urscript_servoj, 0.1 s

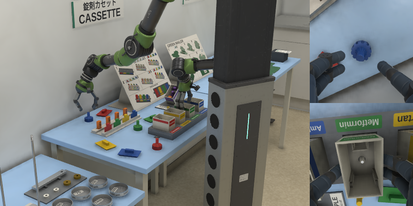R joints -48 -3 84 -37 -94 -70, 347 -20 77, -1 1 -100, -49 87 2, 55, tips 0 -35 145, 12 37 147, -12 37 147. L joints 18 24 49 -38 -60 -101, 567 433 76, -1 -6 -100, 14 99 -6, 50, tips 0 34 145, 12 -33 147, -12 -33 147. Torso joints 829. Base. Camera -1414 1069 860, 83 -43 -35, -46 -89 0
servoj([-0.8379, -0.0555, 1.4620, -0.6422, -1.6439, -1.2160]) # right
rq_move(144) # right
set_thumb([0.000, -0.035, 0.145]) # right
set_index([0.012, 0.037, 0.147]) # right
set_middle([-0.012, 0.037, 0.147]) # right
servoj([0.3148, 0.4163, 0.8492, -0.6568, -1.0552, -1.7563]) # left
rq_move(153) # left
set_thumb([0.000, 0.034, 0.145]) # left
set_index([0.012, -0.033, 0.147]) # left
set_middle([-0.012, -0.033, 0.147]) # left
set_torso([0.829])
set_base([0.000, 0.000, 0.0000])

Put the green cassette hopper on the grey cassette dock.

servoj([-0.8369, -0.0566, 1.4706, -0.6430, -1.6497, -1.2211]) # right
rq_move(134) # right
set_thumb([0.000, -0.038, 0.145]) # right
set_index([0.012, 0.040, 0.147]) # right
set_middle([-0.012, 0.040, 0.147]) # right
servoj([0.3306, 0.3667, 0.9385, -0.5746, -0.9288, -2.0525]) # left
rq_move(167) # left
set_thumb([0.000, 0.032, 0.145]) # left
set_index([0.012, -0.032, 0.147]) # left
set_middle([-0.012, -0.032, 0.147]) # left
set_base([0.000, 0.000, 0.0001])
